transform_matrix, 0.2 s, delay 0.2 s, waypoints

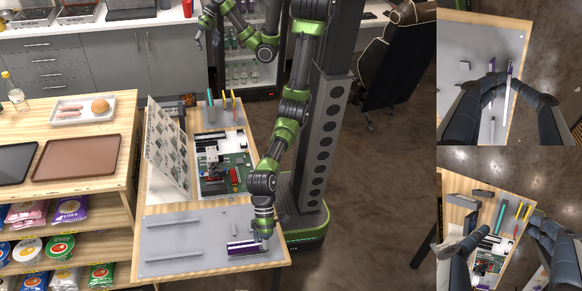R 392 -315 345, 0 0 -100, -91 -41 0, 65, tips 0 -42 145, 12 40 146, -12 40 146. L 319 672 77, 4 -1 -100, -3 100 -1, 1, tips 0 9 144, 12 -9 146, -12 -9 146. Base. Camera 493 1291 1068, -6 -75 -65, -99 11 -4
right matrix: 0.408 -0.913 0.000 0.392 -0.913 -0.408 -0.002 -0.315 0.002 0.001 -1.000 0.345; gripper: 0.065; thumb: 0.000 -0.042 0.145; index: 0.012 0.040 0.146; middle: -0.012 0.040 0.146
left matrix: -0.999 -0.033 0.042 0.319 -0.033 0.999 -0.008 0.672 -0.041 -0.009 -0.999 0.077; gripper: 0.001; thumb: 0.000 0.009 0.144; index: 0.012 -0.009 0.146; middle: -0.012 -0.009 0.146
base: 0.000 0.000 0.000

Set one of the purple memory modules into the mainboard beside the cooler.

right matrix: 0.415 -0.910 -0.005 0.391 -0.910 -0.415 -0.010 -0.315 0.007 0.008 -1.000 0.345; index: 0.012 0.041 0.147; middle: -0.012 0.041 0.147
left matrix: -0.965 -0.143 0.217 0.341 -0.109 0.980 0.165 0.653 -0.237 0.135 -0.962 0.178; gripper: 0.000; thumb: 0.000 -0.004 0.137; index: 0.012 0.003 0.141; middle: -0.012 0.002 0.140
base: 0.000 0.000 -0.001
